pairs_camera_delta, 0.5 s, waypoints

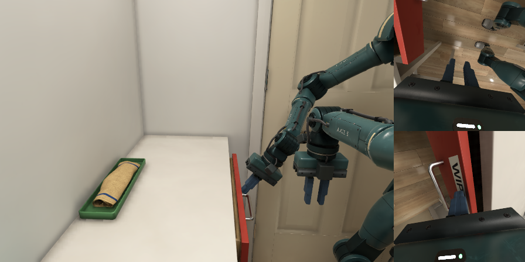R 163 197 892, -57 76 32, -82 -56 -12, 0. L 298 172 671, 0 95 32, 100 2 -8, 21. Base. Camera 1208, 0 -95 -32

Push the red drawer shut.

R: position x=-19 y=-5 z=+1 rotation rx=+0.0 ry=-0.7 rz=+2.3 grip=+4 | L: position x=+0 y=+0 z=+0 | base forward=+0 left=+0 turn_left=+0.0
